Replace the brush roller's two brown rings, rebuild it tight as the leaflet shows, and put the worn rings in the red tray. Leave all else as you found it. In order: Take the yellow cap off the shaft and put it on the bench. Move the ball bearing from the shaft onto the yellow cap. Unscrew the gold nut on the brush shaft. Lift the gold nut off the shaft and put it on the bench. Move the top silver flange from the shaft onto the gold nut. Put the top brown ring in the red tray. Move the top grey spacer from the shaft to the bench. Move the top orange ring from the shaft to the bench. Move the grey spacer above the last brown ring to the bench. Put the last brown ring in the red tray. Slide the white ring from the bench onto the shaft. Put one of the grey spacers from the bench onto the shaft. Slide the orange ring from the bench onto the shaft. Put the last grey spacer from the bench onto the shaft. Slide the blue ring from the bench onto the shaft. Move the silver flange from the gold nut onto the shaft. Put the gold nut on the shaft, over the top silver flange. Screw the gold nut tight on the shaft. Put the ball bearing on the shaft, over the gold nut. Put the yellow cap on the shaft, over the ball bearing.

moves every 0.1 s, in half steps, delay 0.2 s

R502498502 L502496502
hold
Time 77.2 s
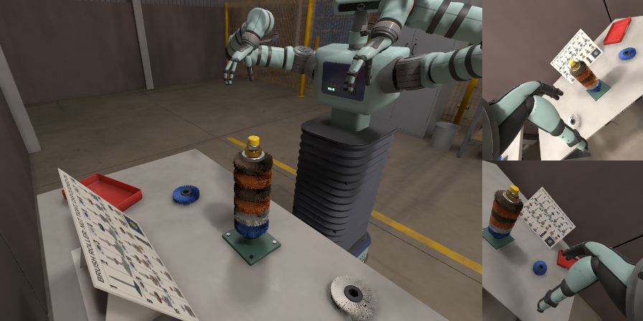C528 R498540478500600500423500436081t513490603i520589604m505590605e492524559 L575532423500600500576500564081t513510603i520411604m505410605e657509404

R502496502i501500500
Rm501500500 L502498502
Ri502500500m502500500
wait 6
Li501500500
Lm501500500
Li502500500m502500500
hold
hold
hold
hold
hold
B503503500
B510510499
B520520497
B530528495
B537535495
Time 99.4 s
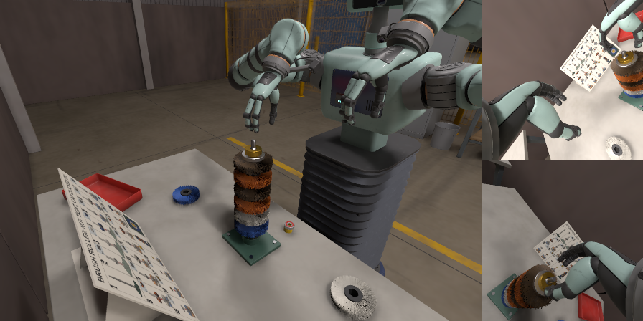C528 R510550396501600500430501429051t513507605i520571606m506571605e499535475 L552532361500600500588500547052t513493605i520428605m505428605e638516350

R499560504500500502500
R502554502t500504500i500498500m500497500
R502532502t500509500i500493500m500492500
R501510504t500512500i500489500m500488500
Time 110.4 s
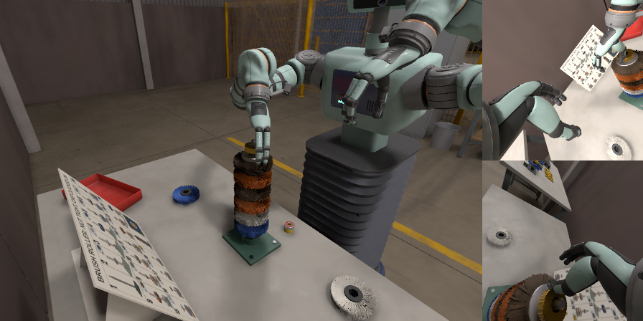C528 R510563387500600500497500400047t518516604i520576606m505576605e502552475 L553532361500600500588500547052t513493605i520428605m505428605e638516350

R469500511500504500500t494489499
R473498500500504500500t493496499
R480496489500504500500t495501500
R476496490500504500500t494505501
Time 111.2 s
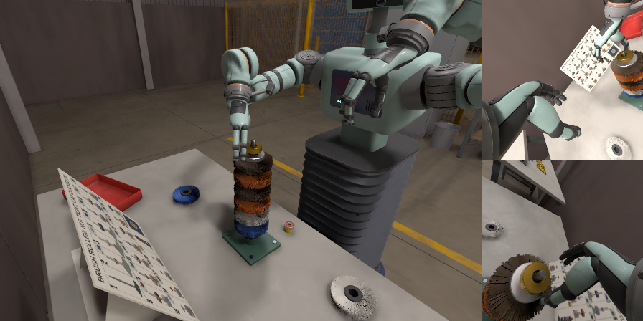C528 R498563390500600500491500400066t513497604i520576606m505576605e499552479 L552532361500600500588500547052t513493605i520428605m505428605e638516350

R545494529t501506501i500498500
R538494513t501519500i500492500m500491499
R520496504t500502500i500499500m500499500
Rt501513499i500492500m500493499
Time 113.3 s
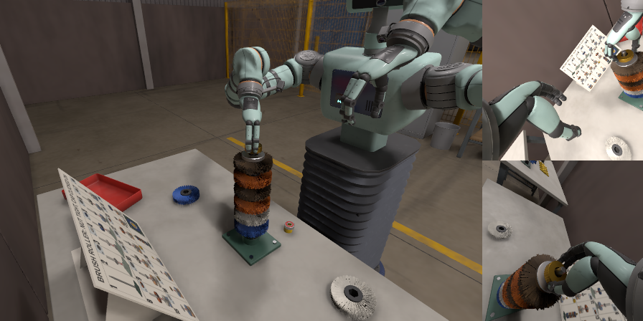C528 R506563397500600500491500400034t513516604i520563605m505561605e497553484 L552532361500600500588500547052t513493605i520428605m505428605e638516350

R502494502500478500500
R502492502500444500500e509508488
R502490502500424500500e513504478
R502492502498418500500e515490471
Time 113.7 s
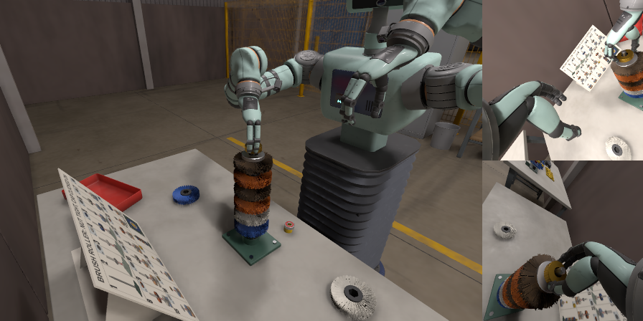C528 R506563397500600501504501400034t513516605i520563605m505561605e497553484 L552532361500600500588500547052t513493605i520428605m505428605e638516350

R502492502498440500500e512486474
R501492504498474500500
R501496504500494500500
hold
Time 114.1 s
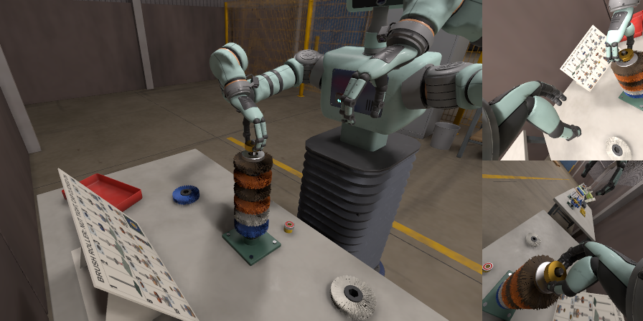C528 R506562396500600500549500413034t513516605i520563605m505561605e499552479 L552532361500600500588500547052t513493605i520428605m505428605e638516350

hold
R501480504
R501454504
R500436508
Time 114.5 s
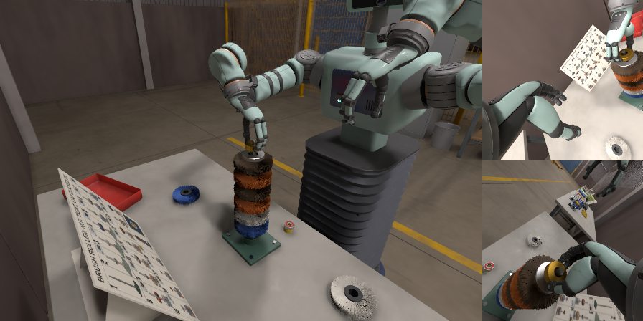C528 R506562397500600500552500414034t513516605i520563605m505561605e500552479 L552532361500600500588500547052t513493605i520428605m505428605e638516350

R498428518
R489442539500504500500t501525493
R482464560500512500500
R474494580500522500500
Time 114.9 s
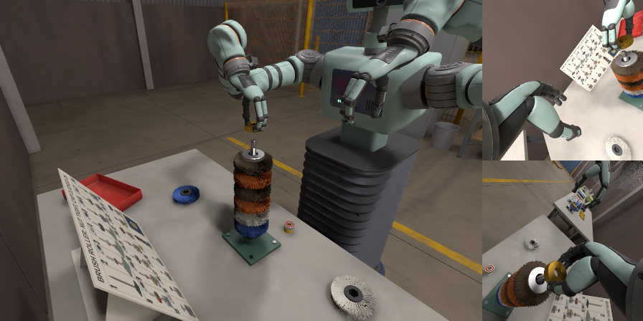C528 R505549399500600500551500414034t513516605i520563605m505561605e498544479 L552532361500600500588500547052t513493605i520428605m505428605e638516350

R464524594500532500500e471540594
R462548596500538498500e479556602
R463566590500544498500e490560606
R467580583502548498500e503560603
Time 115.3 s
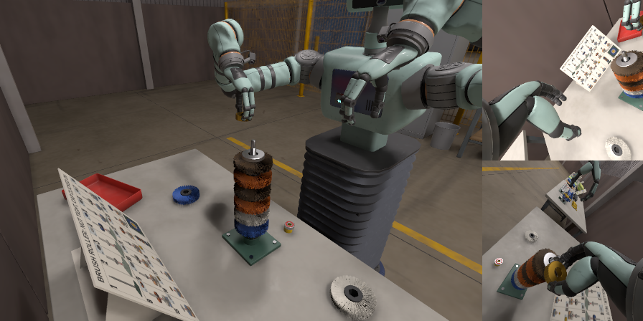C528 R499550416499600499534499406034t512516605i520563605m505561605e491546494 L552532361500600500588500547052t513493605i520428605m505428605e638516350

R469588575502550498500e513562597
R470592567502550500500e523562587
R472594561502550500500e531560579
R477596558500548500500e537560572
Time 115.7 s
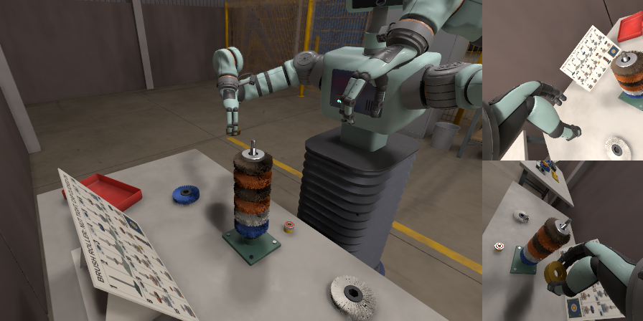C528 R491569433500600499498499400034t512516605i520563605m505561605e492560518 L552532361500600500588500547052t513493605i520428605m505428605e638516350

R479602555500544500500e543562563
R482602551502538500500e551560557
R487602550502532500500
R493602550500526500500
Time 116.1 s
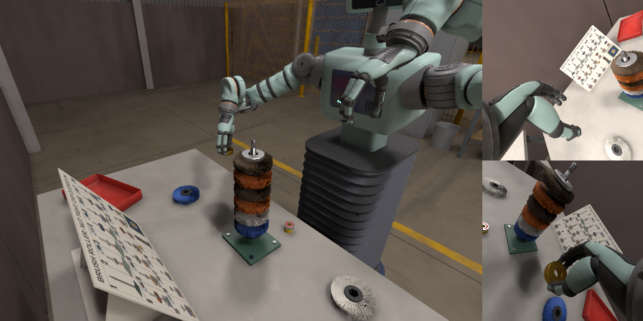C528 R486591446500600499463500407034t512516605i520563605m505561605e500573534 L552532361500600500588500547052t513493605i520428605m505428605e638516350

R498598545500518500500
R502600537
R504606530
R503598521
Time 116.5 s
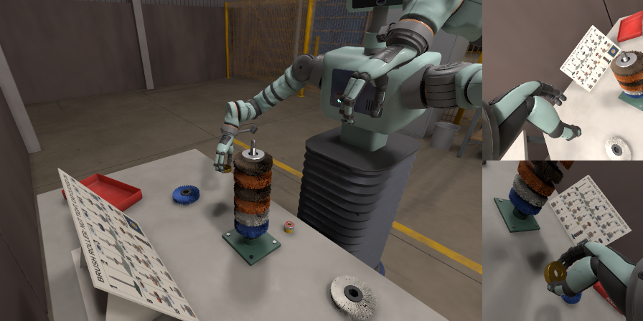C528 R484614456501600500448500415034t512516605i520563605m505561605e512584545 L552532361500600500588500547052t513493605i520428605m505428605e638516350

R504580511500502502500
R503562503
R502548500t502523494m500489497
R502530500t501512498i500493499m500495499
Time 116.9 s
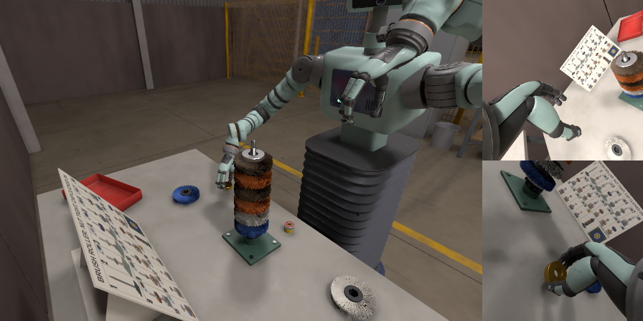C528 R485634460500600500447500415034t512516605i520563605m505561605e522591549 L552532361500600500588500547052t513493605i520428605m505428605e638516350

R502510500t500499500i500501500m500499500
Rm500501500
Rt500499500i500502500m500502500
Rt500499500i500502500m500502500
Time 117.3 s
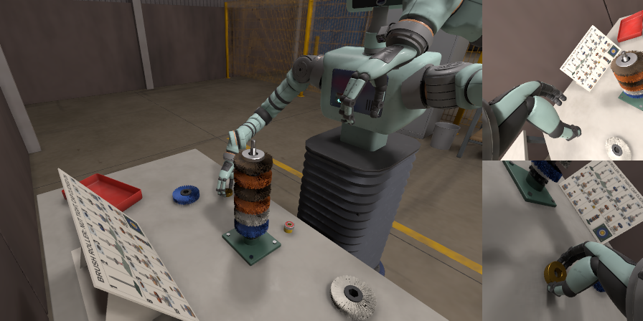C528 R485640460500600500447500415037t512514605i520564605m505562605e525593548 L552532361500600500588500547052t513493605i520428605m505428605e638516350

Rt500498500i500503500m500503500
Rt501494500i500506500m500506500
Rt501495500i500503500
Rt501497500
Rm501501500
Rt500501500
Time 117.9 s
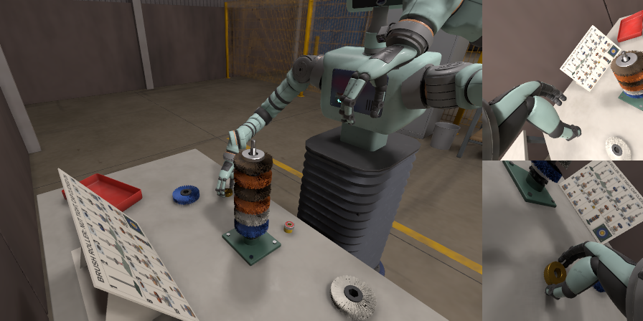C528 R485640460500600500447500415048t512509605i520569605m505568606e525593548 L552532361500600500588500547052t513493605i520428605m505428605e638516350

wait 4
R502498500
R502498498
hold
hold
R500492500t500499500i500501500m500501500
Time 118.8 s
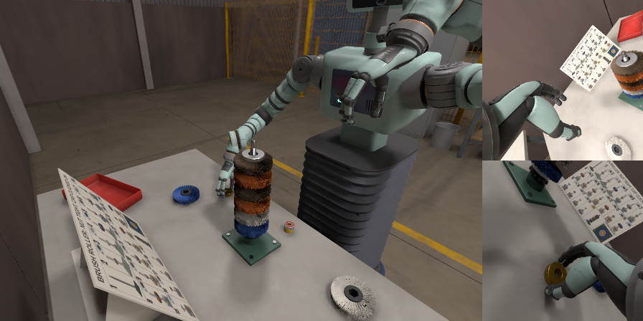C528 R485640459500600500447500415048t513509605i520569605m506569606e525594548 L552532361500600500588500547052t513493605i520428605m505428605e638516350

R502466502t500494500i500507500m500506500
R502436500t500490500i500511500m500511500e483488502
R501408494e470480495
R504390484
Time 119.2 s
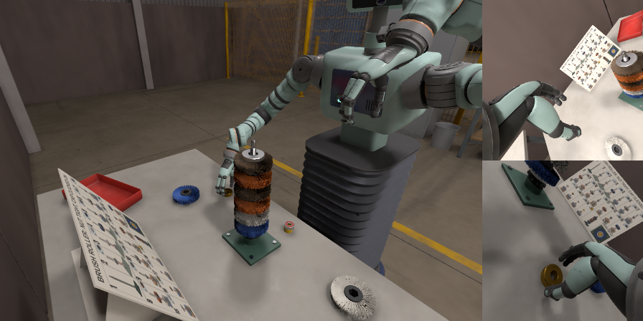C528 R485635459500600500447500415055t513506605i520573605m506573606e524593548 L552532361500600500588500547052t513493605i520428605m505428605e638516350

R505382468
R507384452
R507386442
R508388436
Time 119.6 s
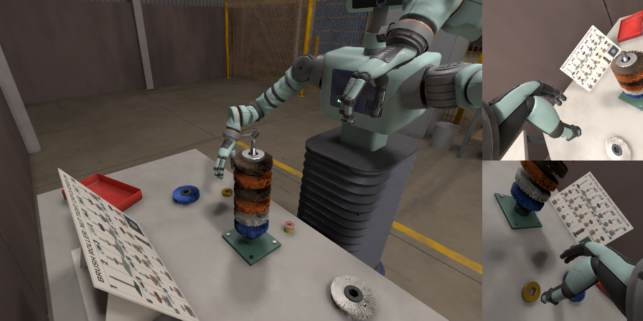C528 R485612454500600499447499415069t513499605i520580605m506580606e515587545 L552532361500600500588500547052t513493605i520428605m505428605e638516350

R511390433
R513390433e448446410
R517392434e455440408
R521394435e461430409
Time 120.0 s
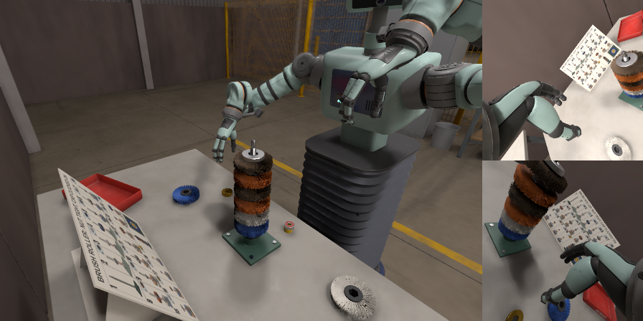C528 R487589440500600500447500415069t513499605i520580605m506580606e501577529 L552532361500600500588500547052t513493605i520428605m505428605e638516350

R526396432e470424407
R531400427e482424406 L502496502
R538408422e495426403
R545418418e506430401
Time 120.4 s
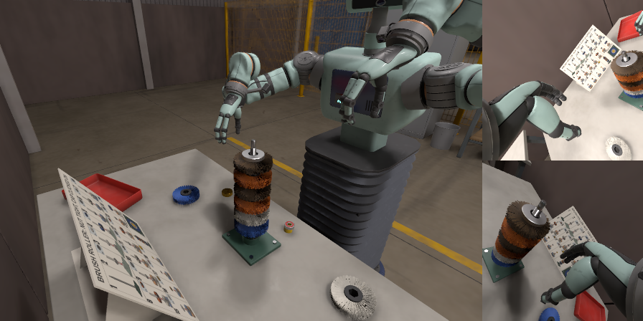C528 R492566424500600500447500415069t513499605i520580605m506580606e493562510 L552532361500600500588500547052t513493605i520428605m505428605e638516350

R550436413e520444402
R552458413e531460407
R542492432e531490433
R528528457e523520462
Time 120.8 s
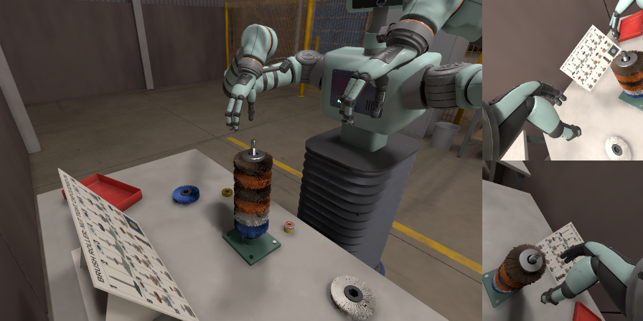C528 R501550405500600501447501415069t513499605i520580605m506580606e493546488 L552532361500600500588500547052t513493605i520428605m505428605e638516350

R512552482e515542489
R502566498e509554506
R499564504e508552512
R501558504t500502500i500497500m500498500
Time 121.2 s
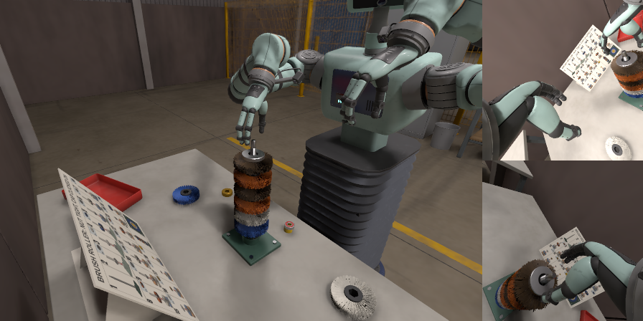C528 R506558396500600500447500415069t513499605i520580605m506580606e498548479 L552532361500600500588500547052t513493605i520428605m505428605e638516350

R501534504t500507500i500492500m500492500
Rt500511500i500488500m500488500
R502498502t500511500i500489500m500488500
Rt500504500i500499500m500495500
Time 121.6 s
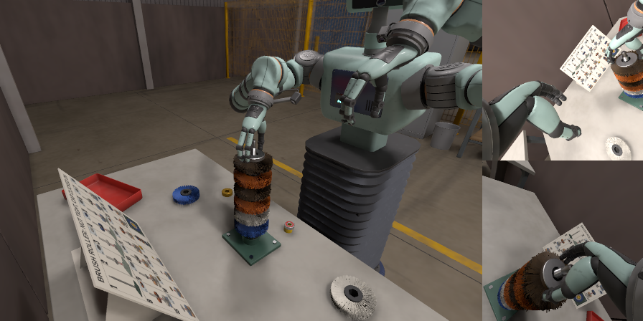C528 R506568397500600500447500415060t513503605i520575605m506575606e500557481 L552532361500600500588500547052t513493605i520428605m505428605e638516350

Ri500499500m500499499
Rt501514499i499494499m500495498
Rt501523497i499489499m499490497
Rt501525496i499488499m499488498
Rt501526496i499486499m500487498
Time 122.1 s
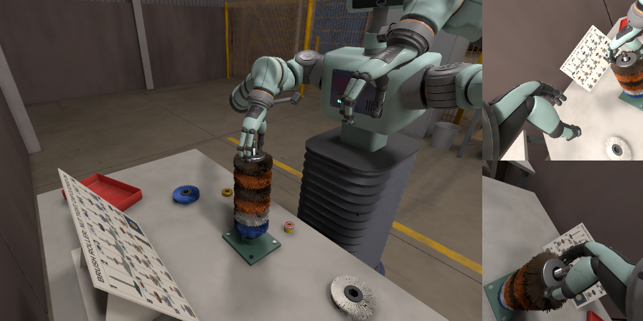C528 R506568396500600500447500415052t513506605i520571605m506571605e500557481 L552532361500600500588500547052t513493605i520428605m505428605e638516350

Rm500486498
hold
hold
hold
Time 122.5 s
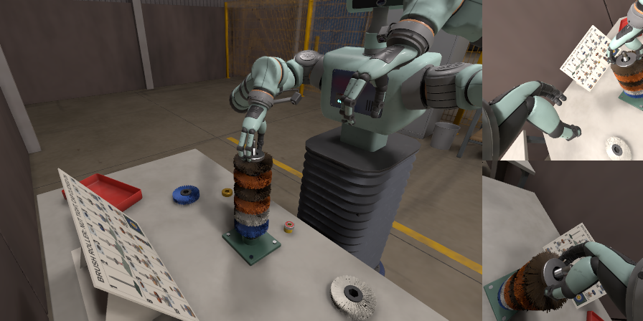C528 R506568396500600500447500415050t513507605i520570605m505570605e500557481 L552532361500600500588500547052t513493605i520428605m505428605e638516350

hold
R501496506
hold
R499496504
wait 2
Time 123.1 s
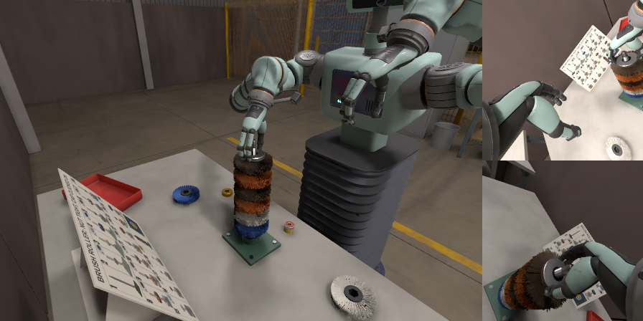C528 R506568397500600500447500415050t513507605i520570605m505570605e500557481 L552532361500600500588500547052t513493605i520428605m505428605e638516350

R501468504 L489514514506506510500t500498500i500503500m500503500
R501438504 L476532525512510521500t500492500i500508500m500508500
R502426502 L470546532517514535500t500489500i500512500m500512500
R499428506 L468556534520516548500t500499500i500501500m500501500
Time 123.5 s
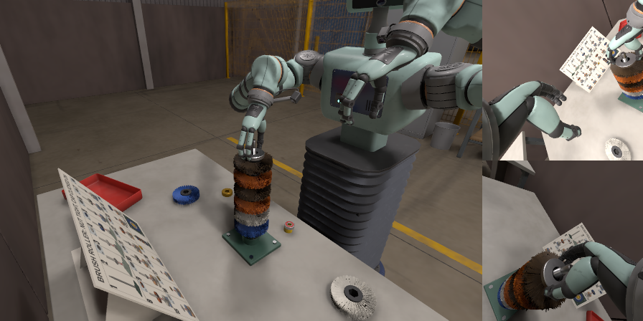C528 R506566397500600500447500415050t513507605i520570605m505570605e499555481 L551534362497600502589502546052t513493605i520428605m505428605e639517349

R489446522 L470556532520518558500t500491499i500504500m500504499e547602500
R476472542 L472554533516518563500t500497500i500504500m500504500e545620508
R459510564 L474554533512518566500t500496500i500505500m500505500e538640521
R448542583 L476552534509518570500t500494499i500504499m500503499
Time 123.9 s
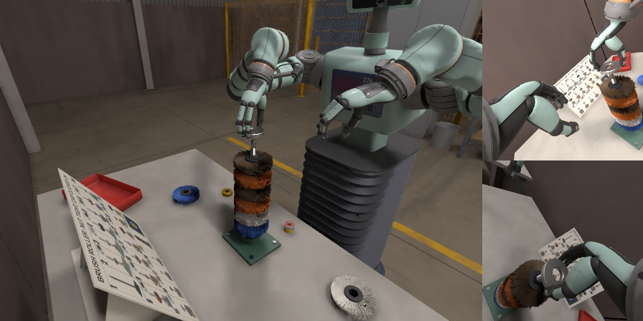C528 R506553398500600500447500415050t513507605i520570605m505570605e497545480 L544544368471595515590521538038t513486605i520436605m505436605e646534348

R447566589500500500500e487570593 L477550530503516568500t501484496i499508498m500507498
R453580588e499580594 L479548528498514563500t500501500i500499500m500500501
R461586583500500500500 L480544524495514556500t500505501i500497501m500498501
R466592578 L481540522494514552500
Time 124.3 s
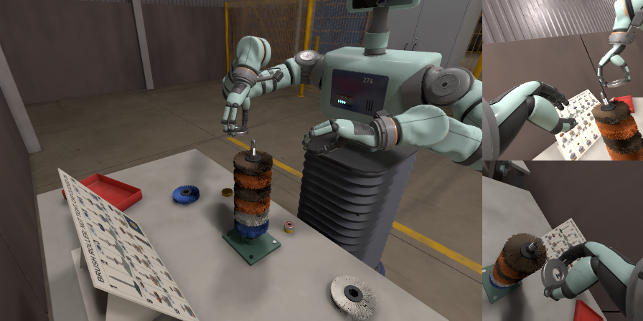C528 R495560414500600499447499415050t513507605i520570605m505570605e493554497 L536556375430565530571564529021t513476603i520443605m505442604e652565356

R473596576 L481538520491514549500
R477600573e538570586 L479538520489514547500
R482602570e547566582 L477536521487516546500
R488602569e552556579 L474536525486518546500
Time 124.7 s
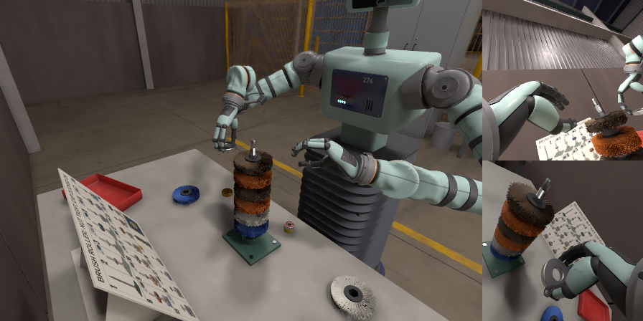C528 R487580431500600498447498415050t513507605i520570605m505570605e496570518 L531564380413534536543588519027t513480604i520440605m505440605e651577362

R495602567502500500500 L474530525484520544500
R498606565 L474524525485518538500
R502606564502500500500 L472512522491512523500
R505604559 L470502522496506509500
